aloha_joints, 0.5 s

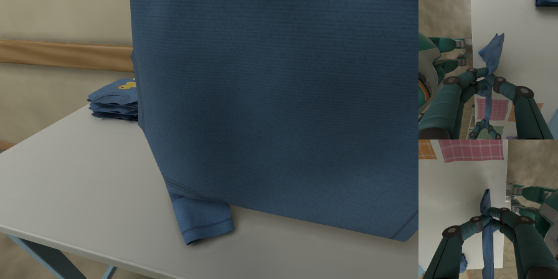R joints 93 62 -59 119 105 -99 -101, 364 -146 1065, -1 0 -100, -100 -1 1, 0, tips 0 -5 142, 12 7 144, -12 8 144. L joints 115 56 -75 112 -64 92 82, 360 84 1122, 0 1 -100, 100 1 0, 0, tips 0 5 142, 12 -8 145, -12 -5 144. Torso joints 483. Base. Head 14 35. Camera 193 22 1055, 79 20 -58, 25 -97 0
[2.010, 0.985, -1.310, 1.955, -1.116, 1.599, 1.425, 0.00, 0.000, 0.005, 0.142, 0.012, -0.008, 0.145, -0.012, -0.005, 0.144, 1.618, 1.081, -1.031, 2.085, 1.828, -1.727, -1.763, 0.00, 0.000, -0.005, 0.142, 0.012, 0.007, 0.144, -0.012, 0.008, 0.144, 0.483, 0.000, 0.000, 0.000, 0.251, 0.619]

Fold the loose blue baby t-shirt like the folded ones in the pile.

[1.920, 0.936, -1.366, 1.859, -1.229, 1.551, 1.335, 0.00, 0.000, -0.019, 0.125, 0.012, 0.014, 0.133, -0.012, 0.013, 0.133, 1.555, 1.026, -1.109, 1.958, 1.700, -1.668, -1.878, 0.00, 0.000, 0.018, 0.126, 0.012, -0.014, 0.133, -0.012, -0.012, 0.134, 0.483, 0.000, 0.000, 0.000, 0.250, 0.619]
